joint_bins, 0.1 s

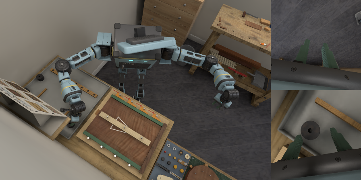R joints 120 56 -101 88 68 -91 -71, 569 -459 79, 11 -42 -90, -97 -26 0, 68. L joints 124 77 -88 73 86 -103 -48, 449 632 157, -5 5 -100, -69 -73 0, 30. Torso joints 419. Base. Camera 938 -92 1267, -47 8 -88, 0 100 9

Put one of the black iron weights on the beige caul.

126 126 128 122 127 131 125 158 128 128 128 128 128 128 128 70 128 128 128 128
